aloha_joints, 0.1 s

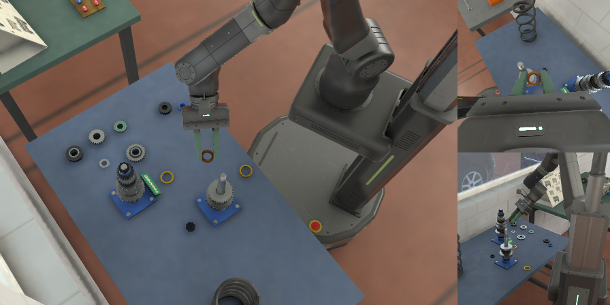R joints -46 37 95 58 55 63, 287 403 265, -40 58 -71, 82 57 0, 29. Torso joints 429. Base. Camera 85 864 1397, 13 -39 -91, -89 -46 7
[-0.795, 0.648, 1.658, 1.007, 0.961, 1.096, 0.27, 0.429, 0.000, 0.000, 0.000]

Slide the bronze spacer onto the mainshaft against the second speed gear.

[-0.874, 0.619, 1.704, 1.053, 0.905, 1.113, 0.15, 0.429, 0.000, 0.000, 0.000]
